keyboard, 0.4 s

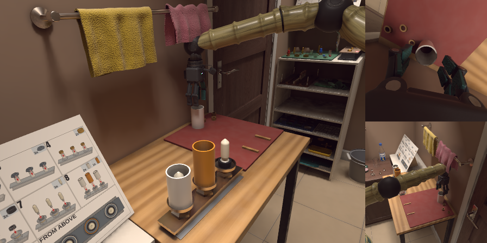R 42 344 997, 1 100 1, -46 1 -89, 73. Camera 1315, -2 41 91, 100 6 0

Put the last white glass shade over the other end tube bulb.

> f38
